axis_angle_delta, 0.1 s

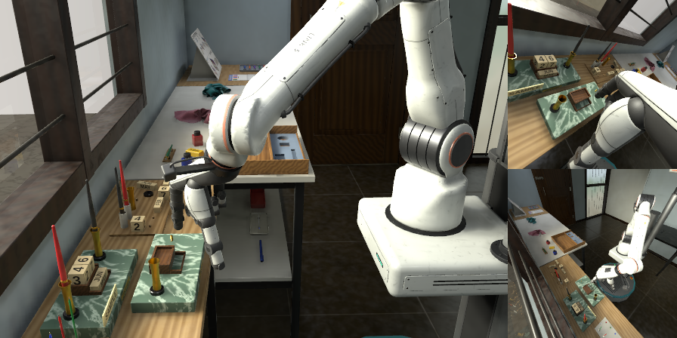R 554 147 129, 0 0 -100, 53 -85 0, 99, tips 21 -16 175, 22 148 176, 9 61 106, -14 57 94, -31 55 84. Base. Camera 458 903 592, -2 -92 -39, -100 2 -1

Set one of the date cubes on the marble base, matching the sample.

position: 0.1 -0.4 -0.1; rotation: -0.60 0.03 0.80 0.9; gripper: 8.7; thumb: 0.0 1.0 0.2; index: 0.0 -0.8 0.2; middle: 0.0 0.0 0.0; ring: 0.0 0.0 -0.1; little: 0.0 0.0 0.0
